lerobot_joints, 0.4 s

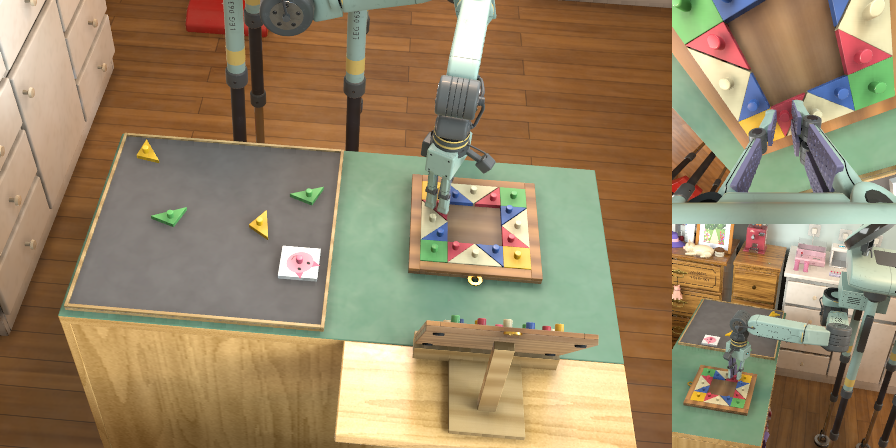R joints -95 106 90 103 75 87 -73, 595 335 783, 0 0 -100, 91 -41 0, 19. Torso joints 523. Base. Camera 1782 208 2022, -66 -4 -75, -9 100 3
{"j1.pos": -94.7, "j2.pos": 105.6, "j3.pos": 89.7, "j4.pos": 102.5, "j5.pos": 74.7, "j6.pos": 86.8, "j7.pos": -73.3, "grip.pos": 16, "t1.pos": 523.2, "forward.pos": 0.0, "left.pos": 0.0, "turn_left.pos": 0.0}

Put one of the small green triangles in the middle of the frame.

{"j1.pos": -93.2, "j2.pos": 108.8, "j3.pos": 86.4, "j4.pos": 105.6, "j5.pos": 71.0, "j6.pos": 88.1, "j7.pos": -78.6, "grip.pos": 20, "t1.pos": 523.2, "forward.pos": -0.1, "left.pos": 0.2, "turn_left.pos": 0.0}
